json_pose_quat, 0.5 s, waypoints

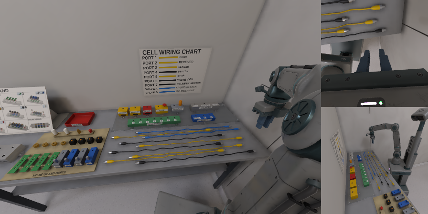R 454 -199 213, -7 -13 -99, 32 -94 10, 20. Base. Head 14 37. Camera 8 171 579, 77 20 -61, 25 -97 0
{"arm": {"position": [0.454, -0.199, 0.213], "rotation": [0.060, 0.984, 0.161, -0.048], "gripper": 0.020}, "base": [0.000, 0.000, 0.000], "head": [0.251, 0.652]}

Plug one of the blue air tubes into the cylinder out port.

{"arm": {"position": [0.515, -0.160, 0.165], "rotation": [0.163, 0.885, 0.421, -0.116]}, "head": [0.250, 0.653]}
